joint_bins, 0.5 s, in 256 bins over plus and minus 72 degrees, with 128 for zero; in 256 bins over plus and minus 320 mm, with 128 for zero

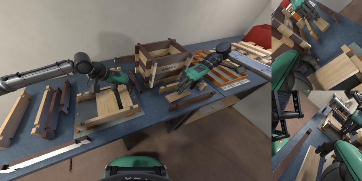R joints 78 59 -72 78 126 -93 -95, 470 -267 49, -7 15 -99, -40 90 17, 88, tips 15 -5 124, 24 98 126, 6 98 126, -10 40 66, -21 40 59. L joints 81 57 -78 120 85 -52 -11, 440 61 62, 6 -4 -100, -33 94 -6, 41, tips 15 -17 124, 24 -73 126, 6 -74 125, -10 -43 56, -22 -42 51. Torso joints 225. Base. Head 0 41. Camera 147 0 421, 65 0 -76, 0 -100 0

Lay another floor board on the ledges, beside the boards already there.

128 128 128 128 128 128 128 233 128 128 128 128 128 128 128 128 128 128 128 128 128 128 128 125 128 127 125 130 130 125 70 128 128 128 128 128 128 128 128 128 128 128 128 128 128 128 128 128 128 128 128 128
